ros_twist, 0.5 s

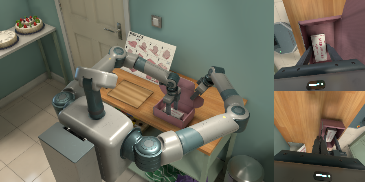R 720 -94 155, 0 47 -88, -100 1 1, 3. L 638 -4 49, 5 0 -100, 100 0 5, 66. Base. Camera -467 -660 1301, 59 49 -64, 61 -79 -5

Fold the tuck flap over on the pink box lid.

right_twist: {linear: {x: 0.000, y: 0.000, z: 0.000}, angular: {x: 0.00, y: 0.00, z: 0.00}}
right_gripper: {position: 0.000}
left_twist: {linear: {x: -0.012, y: -0.004, z: 0.156}, angular: {x: -0.14, y: 0.00, z: 0.00}}
left_gripper: {position: 0.058}
cmd_vel: {linear: {x: 0.000, y: 0.000}, angular: {z: 0.000}}
